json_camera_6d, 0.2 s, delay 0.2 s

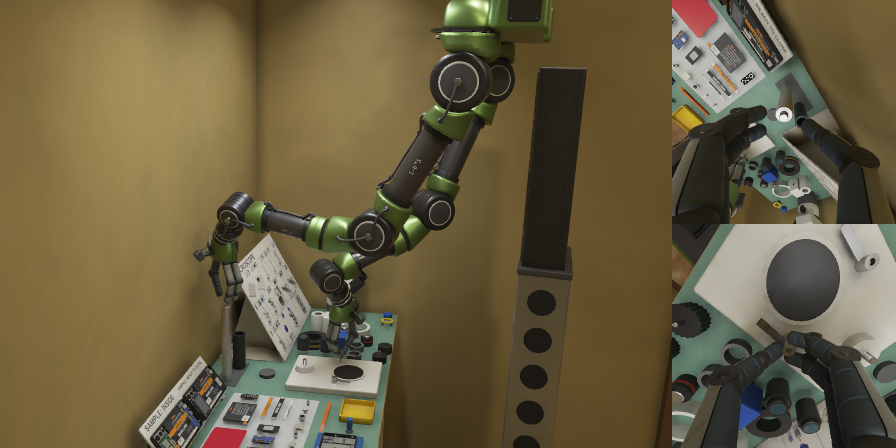R 16 351 1767, -6 98 19, -75 8 -66, 1, tips 0 -9 144, 12 12 146, -12 7 145. L -285 177 1634, 1 98 20, -66 -15 74, 38, tips 0 28 146, 12 -27 147, -12 -27 147. Base. Camera 1591, 3 -97 -23
{"right": {"position": [0.016, 0.351, 1.767], "rotation": [0.660, 0.179, -0.730, -0.749, 0.083, -0.657], "gripper": 0.001, "thumb": [0.000, -0.009, 0.144], "index": [0.012, 0.012, 0.146], "middle": [-0.012, 0.007, 0.145]}, "left": {"position": [-0.285, 0.177, 1.634], "rotation": [-0.753, 0.139, -0.643, -0.658, -0.148, 0.738], "gripper": 0.038, "thumb": [0.000, 0.028, 0.146], "index": [0.012, -0.027, 0.147], "middle": [-0.012, -0.027, 0.147]}, "base": [0.000, 0.000, 0.000]}

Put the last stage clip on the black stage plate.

{"right": {"position": [0.016, 0.359, 1.770], "rotation": [0.653, 0.164, -0.739, -0.755, 0.075, -0.651], "gripper": 0.000, "thumb": [0.000, 0.000, 0.140], "index": [0.012, 0.002, 0.142], "middle": [-0.012, 0.002, 0.143]}, "left": {"position": [-0.284, 0.177, 1.634], "rotation": [-0.753, 0.139, -0.643, -0.658, -0.147, 0.738], "gripper": 0.038, "thumb": [0.000, 0.028, 0.146], "index": [0.012, -0.027, 0.147], "middle": [-0.012, -0.027, 0.147]}, "base": [0.000, 0.000, 0.000]}
